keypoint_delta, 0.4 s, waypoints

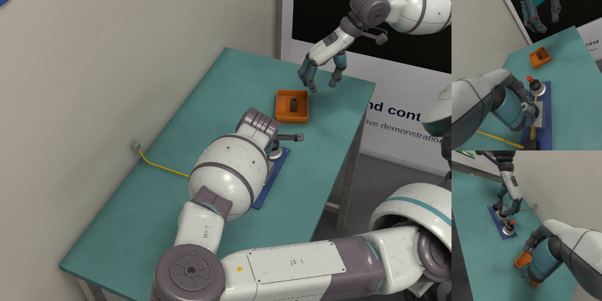R 228 969 1150, 0 100 0, -98 0 -19, 36, tips 21 30 153, 30 86 154, 5 86 154. L 38 1050 946, -1 100 -1, 7 -1 -100, 30, tips 23 -32 153, 31 -83 155, 6 -83 155. Camera 1133, -4 73 68, 100 5 0

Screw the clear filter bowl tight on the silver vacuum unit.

R500500500495500499504500500t500501500i500499500m500500500 L496499499484500519522500482t500471491i498520494m500510496
